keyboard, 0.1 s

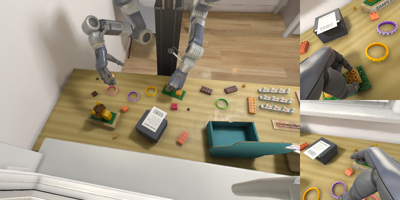R -199 570 484, 55 82 -15, -27 0 -96, 96, tips 15 -12 123, 21 106 124, 4 106 125, -13 107 122, -28 104 102. L 58 725 494, -26 96 13, 44 -1 90, 15, tips 16 -25 124, 16 -67 125, 6 -45 62, -10 -42 56, -22 -41 51. Base. Camera 1521, -6 87 50, 100 7 0

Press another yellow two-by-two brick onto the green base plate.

L> f1 k1 x15
